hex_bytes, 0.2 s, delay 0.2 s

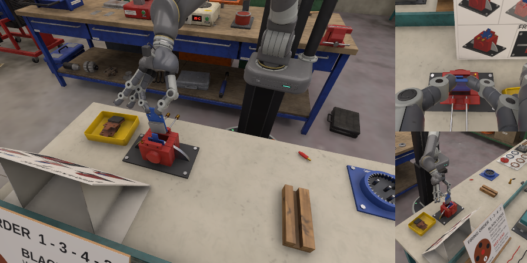R -136 396 488, -17 73 -67, -95 7 32, 13, tips 0 -19 175, 30 104 173, 0 17 177, -30 100 174. Base. Camera 610, 0 72 70, 100 0 0

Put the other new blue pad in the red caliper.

800800800800800800FFF800800800800800800800800800800800800800800800
